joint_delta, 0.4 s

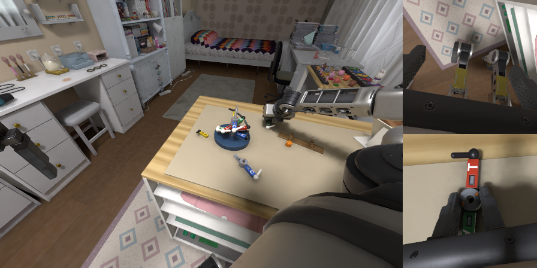R joints 67 94 -92 92 -130 40 68, 403 -646 33, 46 -45 -76, -70 -72 0, 26. L joints 111 42 -90 112 -71 97 -108, 378 142 228, 0 0 -100, 0 -100 0, 110. Torso joints 351. Base. Head -34 41. Camera 109 -48 442, 62 -43 -66, -57 -82 0

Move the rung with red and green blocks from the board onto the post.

R512518526520528529461494 B500500500 E501500
